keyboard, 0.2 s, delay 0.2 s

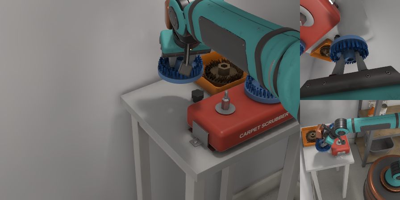R 54 596 958, -8 84 54, -99 0 -15, 32. Camera 753, -2 60 80, 100 3 0

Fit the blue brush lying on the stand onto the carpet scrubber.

> d32 s26 q8 x9
